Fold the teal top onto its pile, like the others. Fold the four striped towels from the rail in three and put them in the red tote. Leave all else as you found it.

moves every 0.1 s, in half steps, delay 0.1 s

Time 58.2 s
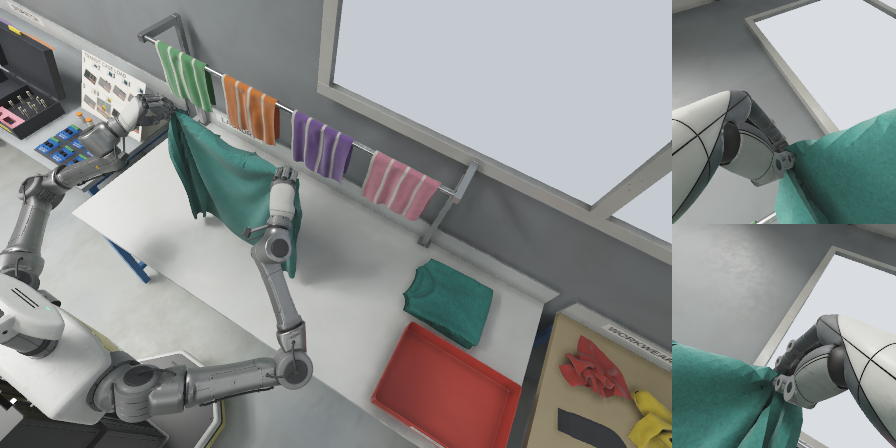C557 R489708422512536593502407536000t519550632i526560635m507559635r488554632e499770301 L396707480578535551469594483000t519450631i519437635m506443633r488443632e282769437

R517494520498464501500t504533480 L509496522498536501500t504469481
R515496521498464501500t504533480 L509496522498536501500t504469481
R514496519498468501500t504533480 L509494522498534501500t504469481
R520494513498470501500t504533480e486362490 L505492523498530501500t504469481e495368484
R523492511498470501500t504533480e478376514 L501492525498530501500t504469481e520382487
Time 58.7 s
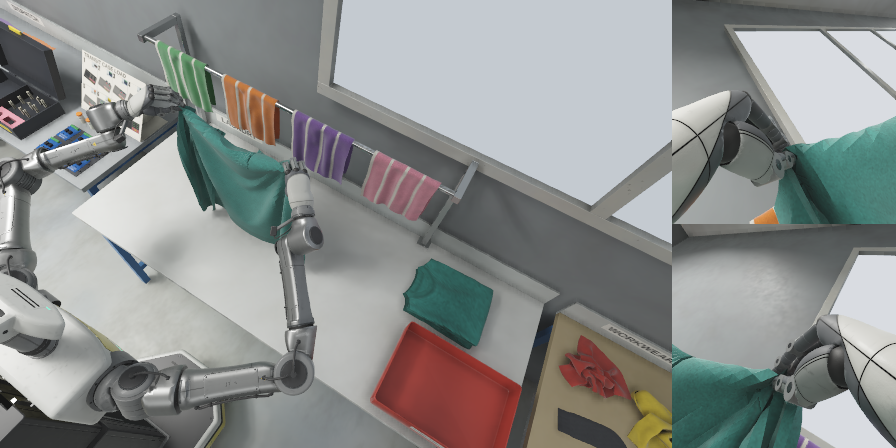C557 R491708429482538591491407537000t519550632i526560635m507559635r488554632e500748293 L400708486590537524463593493000t519450631i519437635m506443633r488443632e274748436

R525494513496470500500t504533480e474410542 L501494528498530504500t504469481i502524489e542410495
R521496518494470499500t504533480 L507496526498530504500t504469481m500508496
R516498518494470499500t504533480 L510498524498530504500t504470482
R513498518496472500500t504533480 L510498520499528503500t503470482m500509496
R509498515498476501500t504533480 L509496515499524503500t503470482r500501500
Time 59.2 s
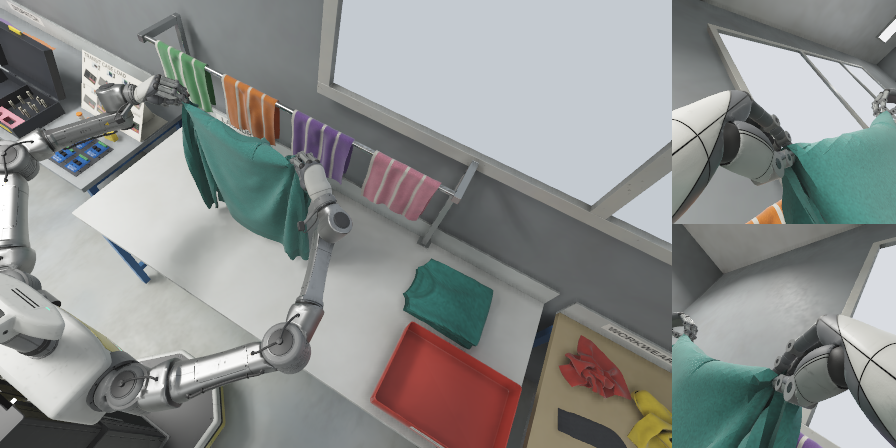C557 R496707433459541581480409536000t519550632i527560635m507560635r488554632e495727302 L403707492592540498460592502000t519448631i524438635m506443633r488443632e284728435

R507496512500480500500t504533480 L507496512499522503500t503470482m499509496
R506496510497482499500t504533480 L505496508499518503500t503470482
R505496508497484499500t504533480 L505498508498514501500t503470482i496524489
R500498504500490500500t504533480 L503498505500510500500t503470482
R497498499500496500500t504533480 L500498500500506500500t503470481
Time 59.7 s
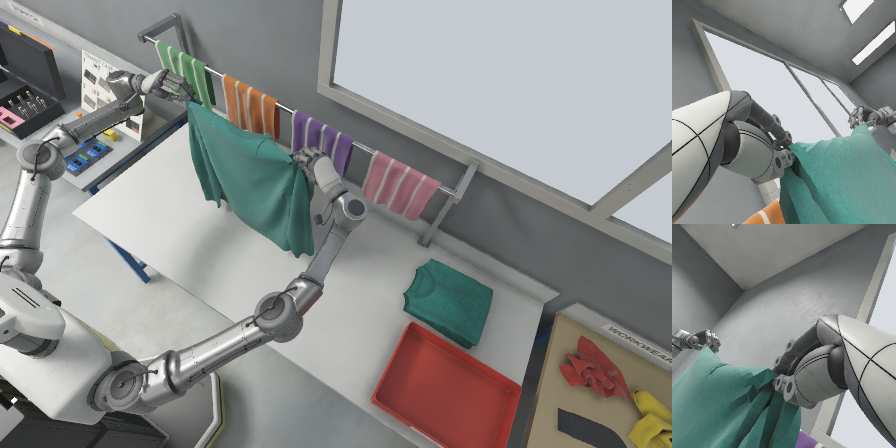C557 R498707437445542572474409534000t519550632i527560635m507560635r488554632e489728322 L405707495589542482459591508000t519447631i526438635m506443634r488444632e303728438

Rt504533480 Lt503470481m500509495r500501500
Rt504533480 Lt504470481m500510495
Rt504533480 Lt504470481
Rt504533480 Lt504470481
Rt504533480 Lt504470481
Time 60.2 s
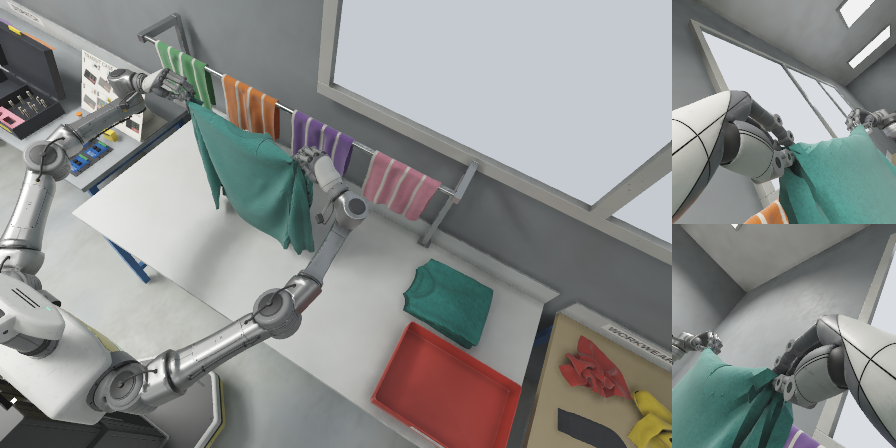C557 R498707437445542572474409534000t519550632i527560635m507560635r488554632e488729324 L405707495589542481459591509000t519448631i527439635m506443634r488445632e307729438

R495502496t504533480 L500502496t504470481
Rt504533480 Lt504470481
Rt504533480 L496498493t504470481
Rt504533480 Lt504470481
Rt504533480 Lt504470481
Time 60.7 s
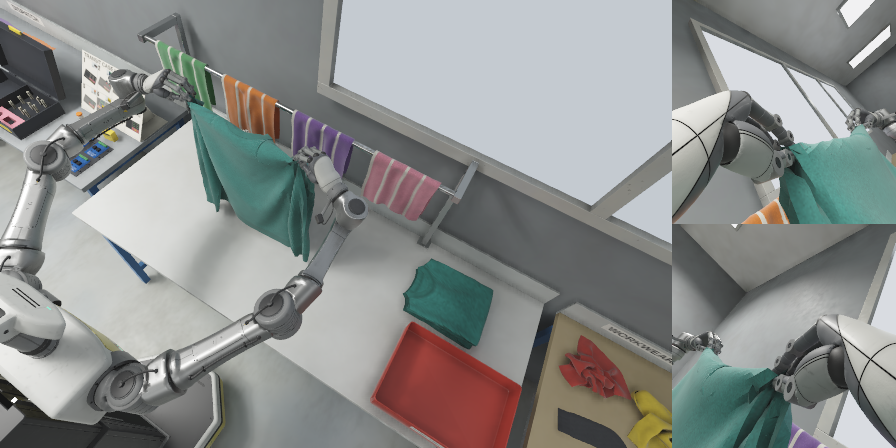C557 R498708437445543572474409534000t519550632i527560635m507560635r488554632e488729324 L405707495589542481459591509000t519448631i527439635m506443634r488445632e307729438

Rt504533480 Lt504470481
Rt504533480 Lt504470481
Rt504533480 Lt504470481 B504500500
Rt504533480 Lt504470481 B513500501
Rt504533480 Lt504470481 B524500501
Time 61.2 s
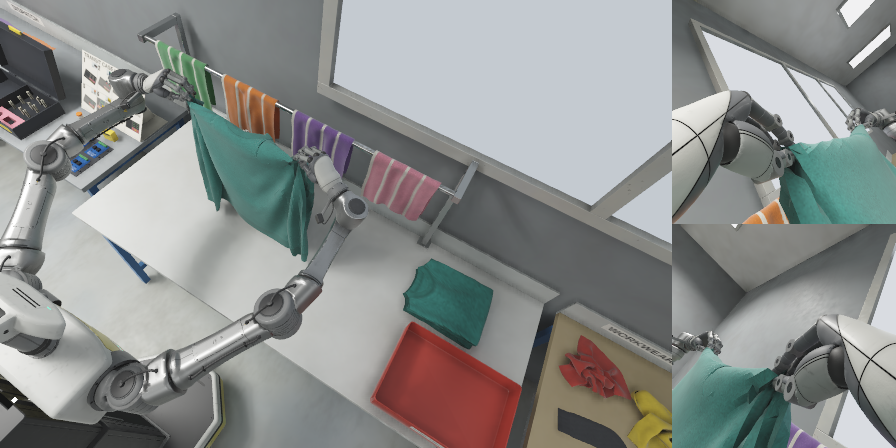C557 R498707437445542572474409533000t519550632i527560635m507560635r488554632e488729324 L405707496589542481459591509000t519448631i527439635m506443634r488445632e307729438

Rt504533480 Lt504470481 B532500501
Rt504533480 Lt504470481 B537500501
Rt504533480 Lt504470481 B538500502
Rt504533480 Lt504470481 B535500502
Rt504533480 Lt504470481 B528500501
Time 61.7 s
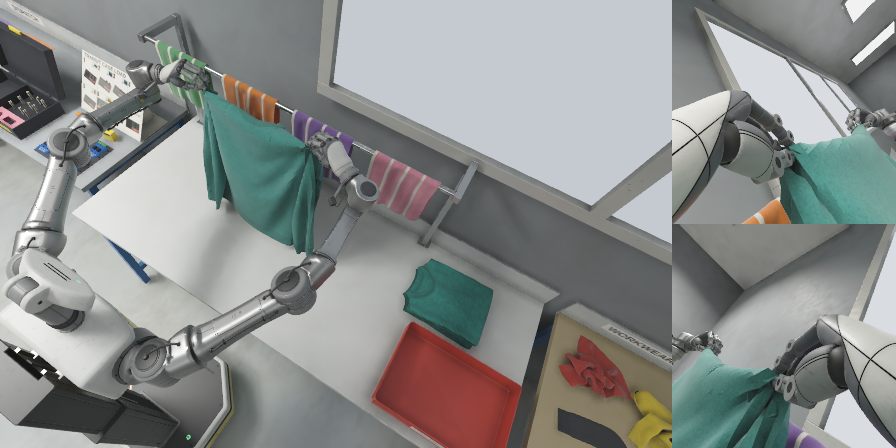C557 R508709455444543571474410534000t519550632i527560635m507560635r488554632e497729340 L415708513589542481459591508000t519448631i527439635m506443634r488445632e316730452

Rt504533480 Lt504470481 B519500500
Rt504533480 Lt504470481
Rt504533480 Lt504470481
Rt504533480 Lt504470481
Rt504533480 Lt504470481
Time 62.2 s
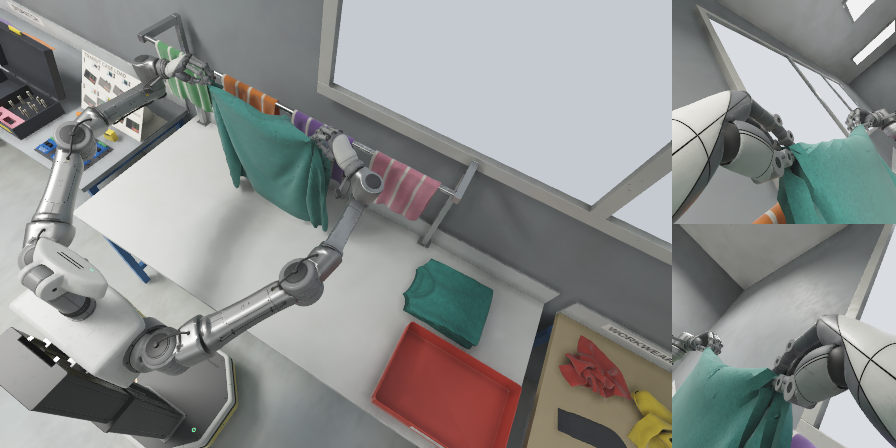C557 R511707459444542571474409533000t519550632i527560635m507560636r488554632e502728345 L417707517589542481459591509000t519448631i527439635m506443634r488445632e319729459

Rt504533480 Lt504470481
Rt504533480 Lt504470481
Rt504533480 Lt504470481
Rt504533480 Lt504470481
Rt504533480 Lt504470481
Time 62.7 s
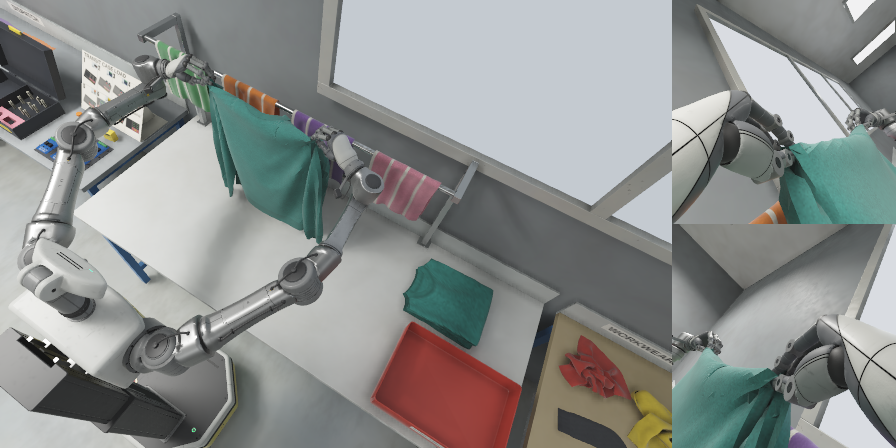C557 R511708460444543571474410534000t519550632i527560635m507560636r488554632e501729346 L418708518589542481459591509000t519448631i527439635m506443634r488445632e320729459

Rt504533480 Lt504470481
Rt504533480 Lt504470481
R496500498t504533480 L500500496t504470481
R497504495t504533480 L499504494t504470481
R495516489t504533480 L497516488t504470481
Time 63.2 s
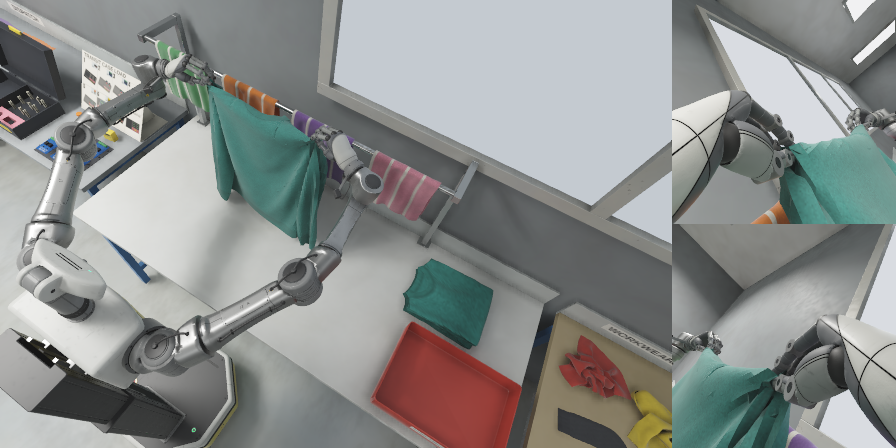C557 R511708460444543571474410534000t519550632i527560635m507560636r488554632e501729346 L418708517589542481459591509000t519448631i527439635m506443634r488445632e320729459

R496530482t504533480 L495530484t504470481
R494540478t504533480 L495540480t504470481
R493548476t504533480 L493546476t504470481
R485550472t504533480 L487550475501500502500t504470481
R479550466499500498500t504533480 L481550469t504470481
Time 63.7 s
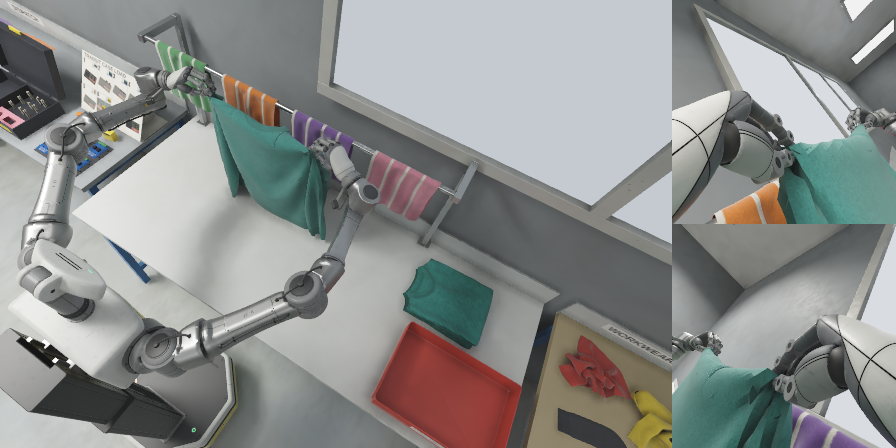C557 R510718456445542572474409534000t519550632i527560635m507560636r488554632e506732338 L417718513589542482459591509000t519448631i527439635m506443634r488445632e311732460

R475548459498500497500t504533480 L475550459500502504500t504470481
R472550454495498496500t504533480 L471550452501502506500t504470481
R470552451495498496500t504533480e512506451 L470552451501500506500t504470481e447508490
R471554452495500496500t504533480 L470554451501500506500t504470481e448508487
R471554452495500496500t504533480 L469556453501500506500t504470481e452510487
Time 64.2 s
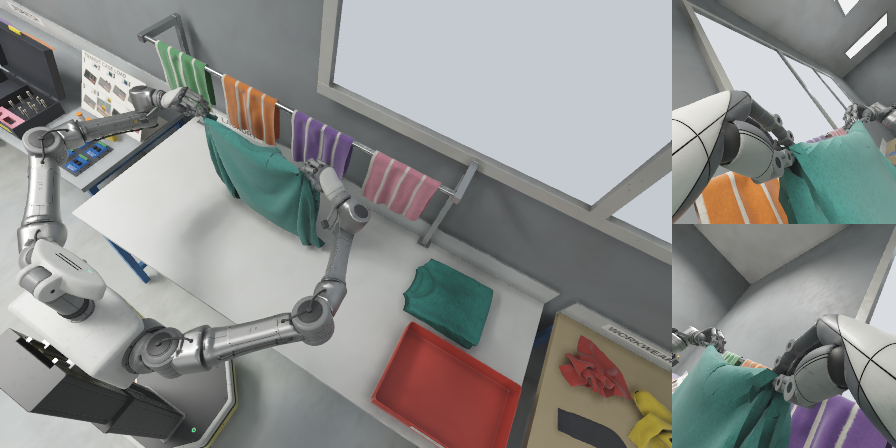C557 R503732445446546570471411536000t519550632i527559635m507560636r488554632e511735322 L410732503587546482455589510000t519448631i527439635m506443634r488445632e295736457

R471556452t504533480 L471554452501500506500t504470481
R471558449495500496500t504533480 L470558451501500506500t504470481
R469558449495500496500t504533480 L469556449501500506500t504470481
R468556447495500496500t504533480 L467556450501500506500t504470481
R468558447493500497500t504533480 L466558448501500506500t504470481
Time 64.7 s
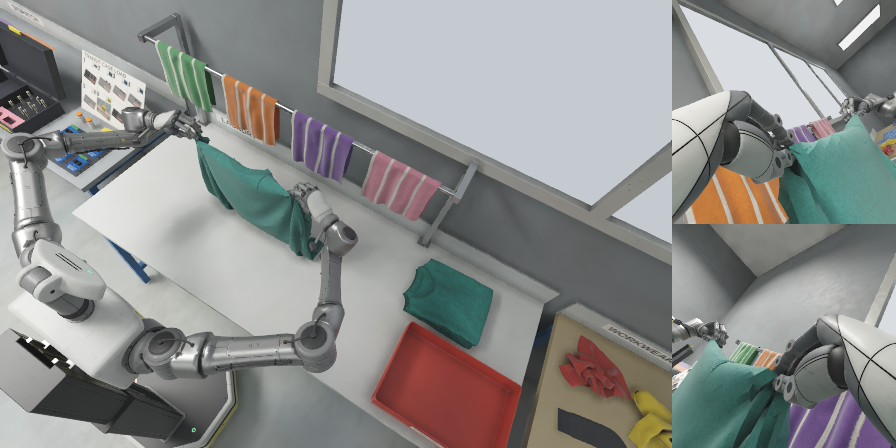C557 R495748433448550569469414540000t519550632i527560635m507560636r488554632e513738306 L402748490585551484450586510000t519448631i527439635m506443634r488445632e280739452

R468558447492500495500t504533480 L468560447500498507500t504470481
R466558448494502494500t504533480 L469560446500498507500t504470481
R468558447495502496500t504533480 L469558446502498508500t504470481
R467560445493502497500t504533480 L467558445502498508500t504470481
R467560445492502495500t504533480e495500461 L467558445501498509500t504470481e467500476
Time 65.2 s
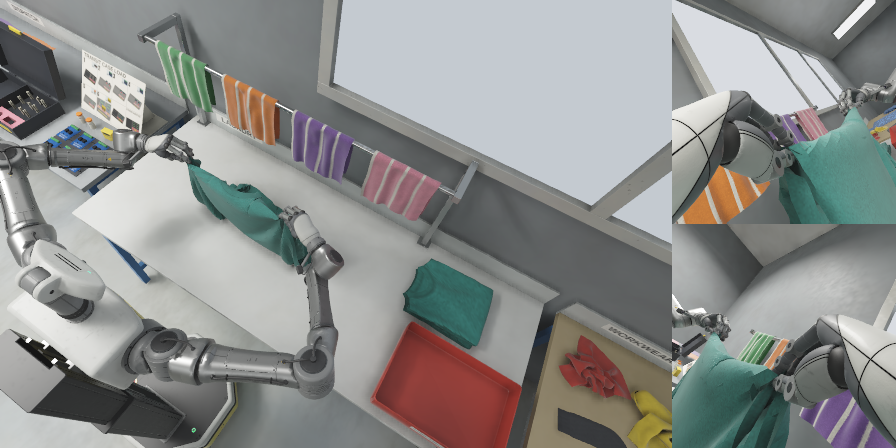C557 R487765419452556568467417545000t519550632i527560635m507560636r488554632e513741292 L394765477582556487445583510000t519448631i528439635m506443634r488445632e267742446

R467560445492502495500t504533480 L467560445500498507500t504470481
R468558447492502495500t504533480 L467560445501498509500t504470481
R466558448492504495500t504533480 L468560447501498509500t504470481
R466558448492504495500t504533480 L469558449501496509500t504470481
R468558447492502495500t504532481 L469558446501496509500t504470481
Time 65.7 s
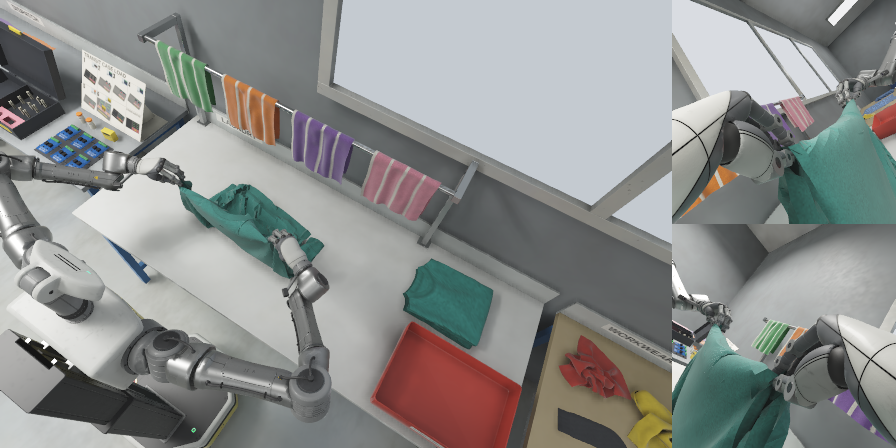C557 R478781405457562565466422552000t519551632i527560635m507560636r488554632e510741280 L385781463578562490439579509000t519448631i528439635m506443634r488445632e257743439

R469558449492504495500t504532481 L469556446501496509500t504470481
R466560448492504495500t504532481 L469558446499496510500t504470481
R465562446490506495500t504532481 L468562444500494512500t504470481
R464564445490506495500t504532481 L466564444500494512500t504470481
R463566443489508493500t504532481 L463566440500492512500t504470481
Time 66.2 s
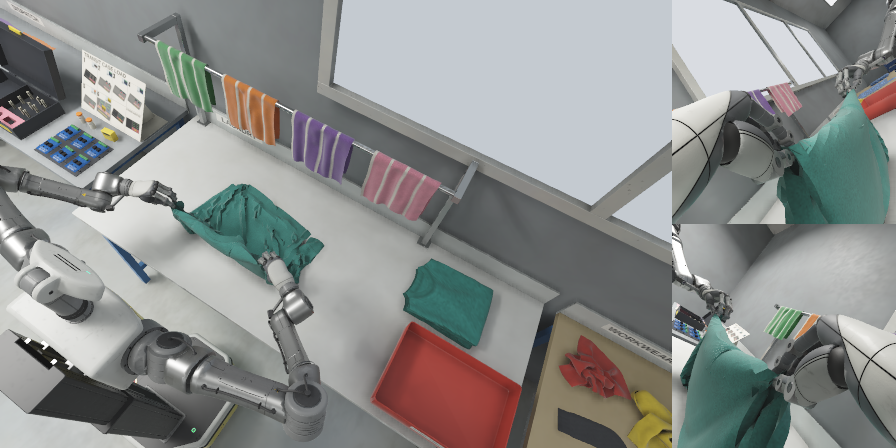C557 R470798392463568563465427559000t519551632i527560635m507560636r488554632e508742271 L377798450573568494432573505000t519448631i528439635m506443634r488445632e250744432

R465560446490506495500t504532481 L470562443500494512500t504470481
R475540464491504496500t504532481 L484542458499498510500t504470481e482526485
R487520482t504532481e497518483 L494522475500500507500t504470481e477550481
R492510491496500498500t504532481e496530479 L492512491500498504500t504470481e473554475
R491510489t504532481e495538477 L490506492t504470481e477550474
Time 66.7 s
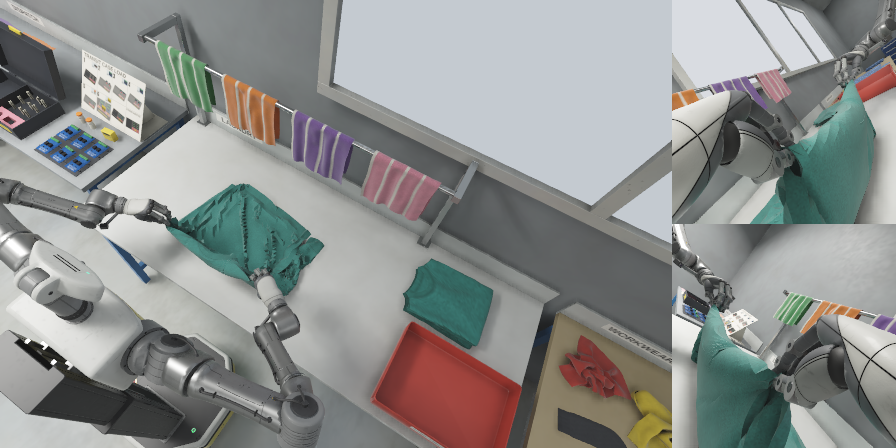C557 R463810382468574560466432565000t519551632i527560635m507561636r488554632e506743265 L372810439568574497426568503000t519448631i528439635m506443634r488445632e244749427

R489508490497500499500t504532481e494544475 L493506488499498503500t504470481e479546478
R493508488497502499500t504532481e491548470 L492508491t504470481e481544477
R495508489t504532481e489544471 L492508491501498502500t504470481e487542480
R495508489499502498500t504532481e489542474 L494510490t504470481e489536481
R494508490499502498500t504532481e490542476 L494510490501498502500t504470481e491536485
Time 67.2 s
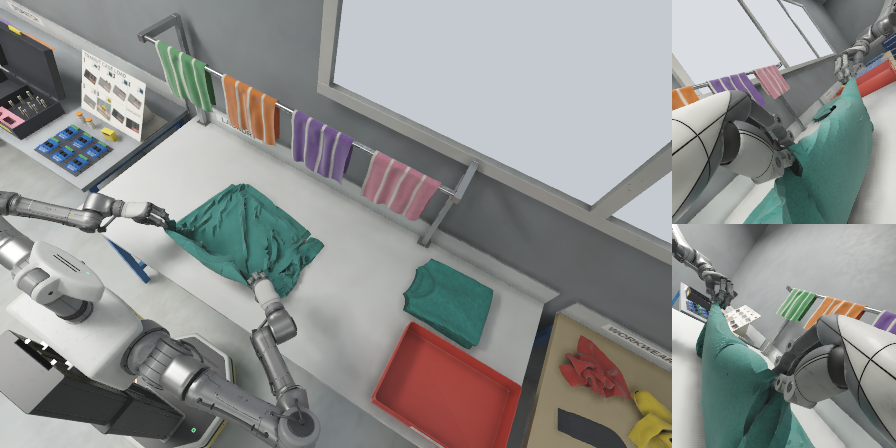C557 R462813380469575558466434567000t519551632i527560635m507561636r488554632e503754258 L369813437566575498425566502000t519448631i528439635m506443634r488445632e239760420

R494508490t504532481e492538479 L494508490499498503500t504470481
R494510490500502500500t504532481 L494510490t504470481
R495510489499502498500t504532481 L494508490500498500500t504470481
R489520481496504498500t504532481e480550470 L487520480500496504500t504470481e487548471
R475540464492508495500t504532481e461582449 L477540462501492509500t504470481e477570446
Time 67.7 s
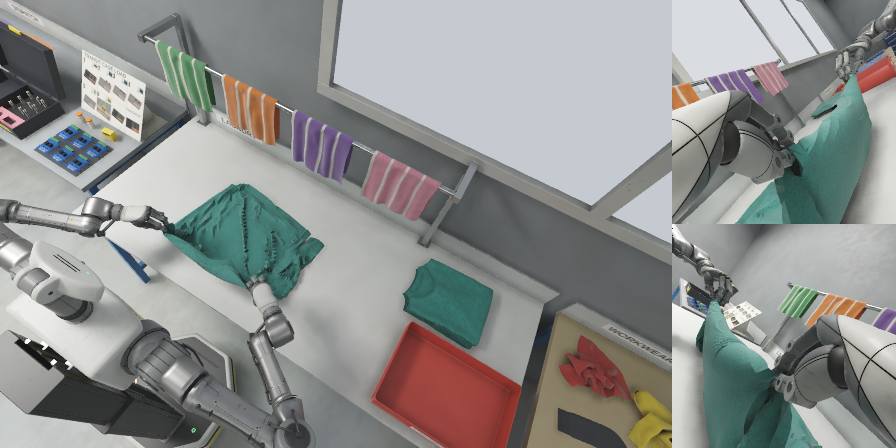C557 R461816377471576558466435568000t519551632i527560635m507561636r488554632e501762252 L368816435565576499424565500000t519448631i528439635m506443634r488445632e236767417

R469556449490510495500t504532481e450584441 L469556449500490512500t504470481e476568435
R466558444490510495500t504532481e452566448 L467560443500490512500t504470481e477556436
R467558450491508496500t504532481 L470558448500492512500t504470481e481542442
R471554457491508496500t504532481 L475554455499492510500t504470481e486532450
R473548460491508496500t504532481 L477548458499492510500t504470481e489524455
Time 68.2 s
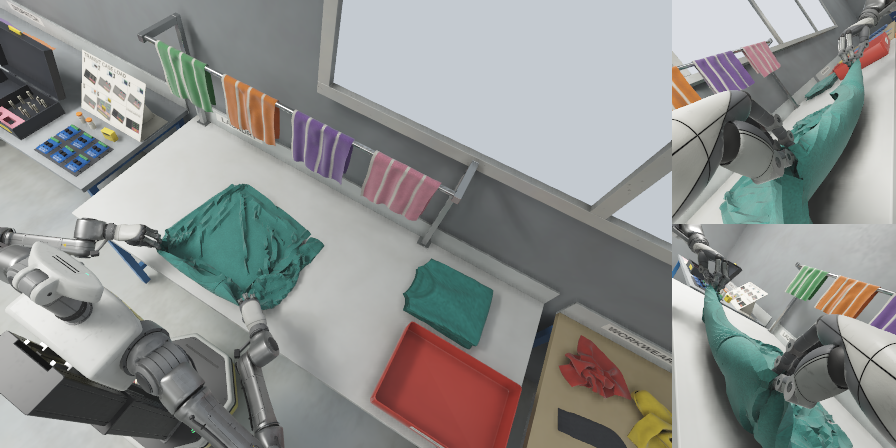C557 R453831365479582553470443577000t519551632i527560635m507561636r488554632e488781238 L360831423556582504418557493000t519448631i528439635m506443634r488445632e230783400

R475542464491506496500t504532480 L476544461499494510500t504470481e490518457
R477536467491504496500t504532480 L480534468500496507500t504470481e491514463
R483530473493504497500t504532481 L483528473500496507500t504470481
R490520483t504532481 L490520480t504470481
R495510491497502499500t504532481 L494510490t504470481
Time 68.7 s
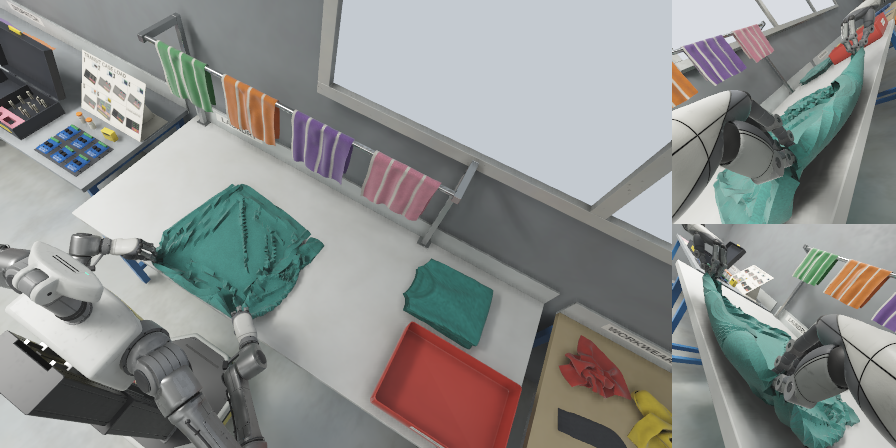C557 R448841356484586548473449582000t519551631i527560635m507561636r488554632e479787231 L355841414550586507415551488000t519448631i528439635m506443634r488445632e227788389

Rt504532480 Lt504470481
Rt504532480 Lt504470481
Rt504532481 Lt504470481
Rt504532481 Lt504470481
Rt504532481 Lt504470481
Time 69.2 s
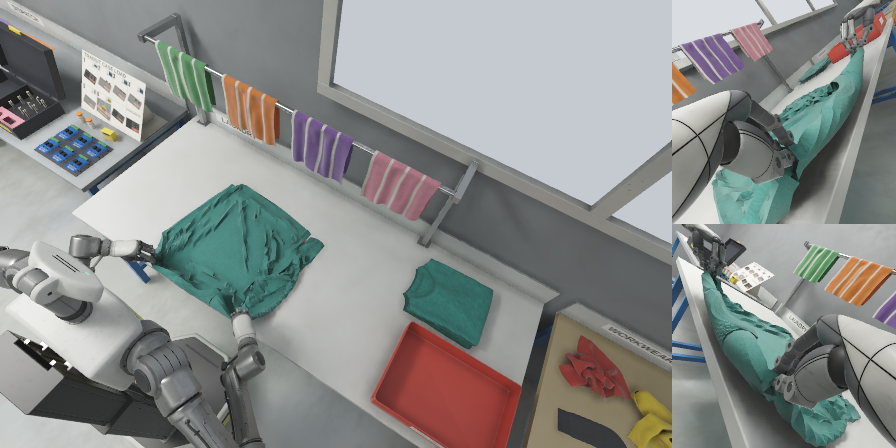C557 R447842356485587547473450583000t519551631i527560635m507561636r488554632e477788230 L354842414550586507414550488000t519448631i528439635m506443634r488445632e227789388

R502496499t504532480 L500498500t504470481
Rt504532480 Lt504470481
Rt504532481 L500498500t504470481
Rt504532481 Lt504470481
Rt504532481 Lt504470481
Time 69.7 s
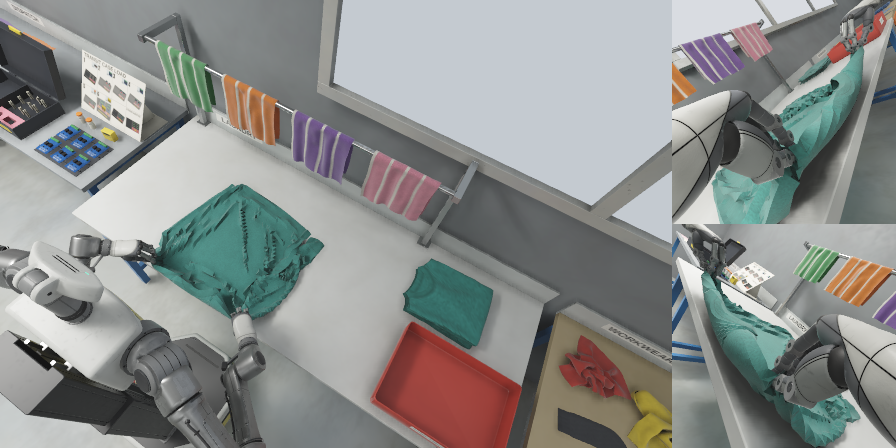C557 R448842356485587547473450583000t519551631i527560635m507561636r488554632e478788230 L354842414550586507414550488000t519448631i528439635m506443634r488445632e227789388

Rt504532480 Lt504470481
Rt504532480 Lt504470481
Rt504532481 Lt504470481
Rt504532481 Lt504470481
Rt504532481 Lt504470481
Rt504532480 Lt504470481
Rt504532480 Lt504470481
Rt504532481 Lt504470481
Rt504532481 Lt504470481
Rt504532481 Lt504470481
Rt504532480 Lt504470481
Rt504532480 Lt504470481
Rt504532481 Lt504470481
Rt504532481 Lt504470481
Rt504532481 Lt504470481
Rt504532480 Lt504470481
Rt504532480 Lt504470481
Rt504532481 Lt504470481
Rt504532481 Lt504470481
Rt504532481 Lt504470481
Rt504532480 Lt504470481
Rt504532480 Lt504470481
Rt504532481 Lt504470481
Rt504532481 Lt504470481
Rt504532481 Lt504470481
Rt504532480 Lt504470481
Rt504532480 Lt504470481
Rt504532481 Lt504470481
Rt504532481 Lt504470481
Rt504532481 Lt504470481
Rt504532480 Lt504470481
Rt504532480 Lt504470481
Rt504532481 Lt504470481
R494504490t504532481 L494504490t504470481
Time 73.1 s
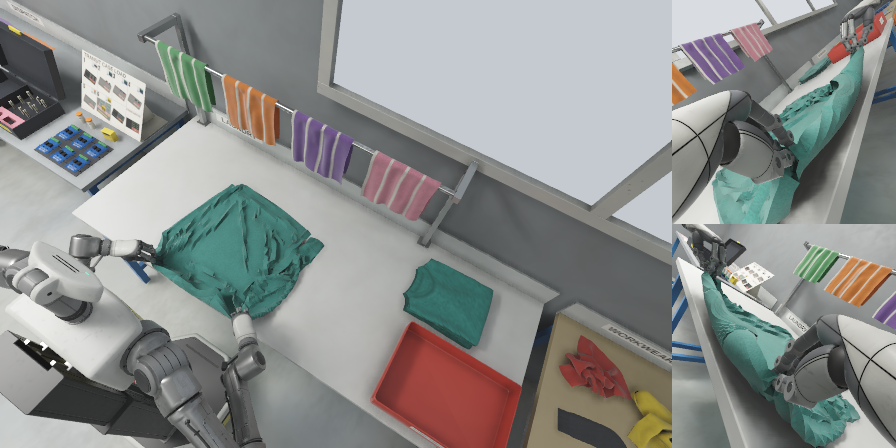C557 R448842356485587547473450583000t519551631i527560635m507561636r488554632e478788230 L354842414550586507414550488000t519448631i528439635m506443634r488445632e227789388

R486512478t504532481 L486510478499498503500t504470481
R482516467499502498500t504532480 L477516467t504470481
R478520460t504532480 L474520462499498503500t504470481
R475522459497502499500t504532480 L473522460499498503500t504470481
R476524461t504532481 L474524462499498503500t504470481
